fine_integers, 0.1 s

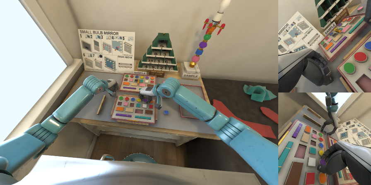R 473 -10 806, 1 1 -100, 54 84 2, 20, tips 16 30 125, 21 65 125, 4 65 125. L 531 202 795, 2 0 -100, -99 12 -2, 41, tips 15 -19 124, 21 -75 125, 4 -75 125. Base. Head 4 54. Camera 150 5 1330, 59 4 -81, 7 -100 0
47271,-960,80625,8803,30065,260,1975,1596,2988,12458,2106,6464,12535,377,6464,12527,53090,20192,79527,-20770,23374,-278,4086,1543,-1906,12434,2130,-7461,12528,407,-7522,12541,0,0,0,715,9425

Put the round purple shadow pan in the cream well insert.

47251,-938,80542,8802,30064,290,1994,1596,2888,12458,2106,6564,12535,377,6564,12527,53097,20193,79532,-20771,23375,-278,3097,1538,-2430,12432,2132,-7040,12527,406,-7100,12541,-10,2,-1,737,9405
